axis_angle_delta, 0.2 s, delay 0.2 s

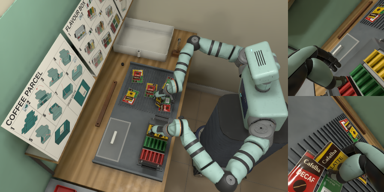R 572 -77 32, -12 2 -99, 97 -19 -12, 15, tips 13 30 103, 18 57 105, 3 58 104. L 591 219 188, 0 0 -100, -98 20 0, 22, tips 13 -22 104, 18 -57 105, 3 -57 105. Base. Camera 655 699 1343, 1 -52 -85, -100 -7 2

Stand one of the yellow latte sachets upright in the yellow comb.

right position: 0.0 -0.1 0.3; rotation: -0.21 -0.98 0.00 6.1; gripper: 1.1; thumb: -0.1 0.0 0.2; index: 0.0 -0.4 0.1; middle: 0.0 -0.5 0.1
left position: 0.0 0.0 0.0; gripper: 2.2; thumb: 0.0 0.0 0.0; index: 0.0 0.0 0.0; middle: -0.1 0.0 0.0
base: 0.0 0.0 0.0
